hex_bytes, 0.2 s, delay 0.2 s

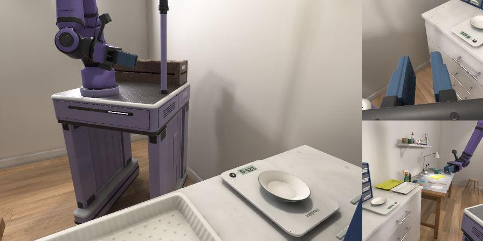R -155 48 670, 97 24 -2, -1 -4 -100, 23. Camera 336, 1 35 94, 100 -2 0

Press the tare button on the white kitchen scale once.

7C38F9A137246998DDFFF
